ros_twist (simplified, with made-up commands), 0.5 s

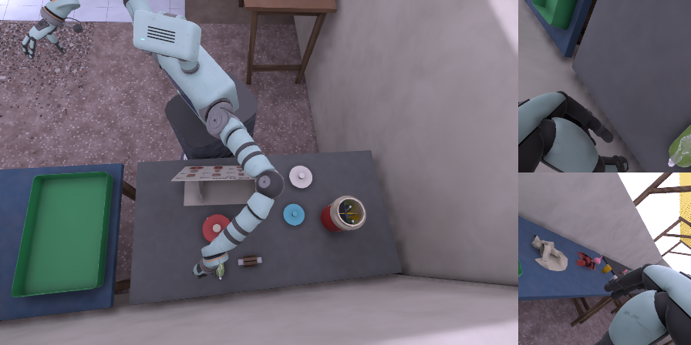R 419 -342 394, 34 0 -94, 94 0 34, 81, tips 13 -10 103, 18 89 104, 3 90 105. L 441 613 125, -5 48 -88, -87 41 27, 10, tips 13 -23 104, 13 -56 106, 5 -36 62. Base. Camera 335 626 1172, -28 -19 -94, -77 63 10

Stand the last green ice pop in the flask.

right_twist: {linear: {x: 0.000, y: 0.001, z: 0.000}, angular: {x: 0.00, y: 0.00, z: 0.00}}
right_gripper: {position: 0.081}
right_thumb: {thumb_x: 0.000, thumb_y: 0.000, thumb_z: 0.000}
right_index: {index_x: 0.000, index_y: 0.000, index_z: 0.000}
right_middle: {middle_x: 0.000, middle_y: 0.000, middle_z: 0.000}
left_twist: {linear: {x: -0.049, y: 0.098, z: -0.052}, angular: {x: 0.06, y: 0.07, z: -0.25}}
left_gripper: {position: 0.010}
left_thumb: {thumb_x: 0.000, thumb_y: 0.000, thumb_z: 0.000}
left_index: {index_x: 0.000, index_y: 0.000, index_z: 0.000}
left_middle: {middle_x: 0.000, middle_y: 0.000, middle_z: 0.000}
cmd_vel: {linear: {x: 0.000, y: 0.000}, angular: {z: 0.000}}
